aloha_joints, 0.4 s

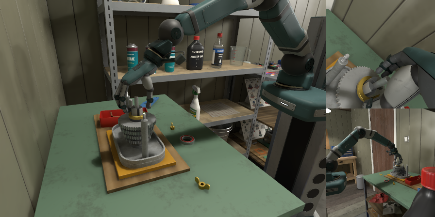R joints -16 41 75 27 0, 731 211 956, 1 1 -100, 96 27 1, 57, tips 15 9 125, 24 82 126, 6 81 126. Torso joints 566. Camera 716 764 1176, -11 -92 -38, -99 12 1
[-0.282, 0.714, 1.300, 0.471, 0.008, 0.59, 0.015, 0.009, 0.125, 0.024, 0.082, 0.126, 0.006, 0.081, 0.126, 0.566]

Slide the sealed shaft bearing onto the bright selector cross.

[-0.281, 0.610, 1.269, 0.607, 0.007, 0.67, 0.015, 0.007, 0.125, 0.024, 0.086, 0.126, 0.006, 0.087, 0.126, 0.566]
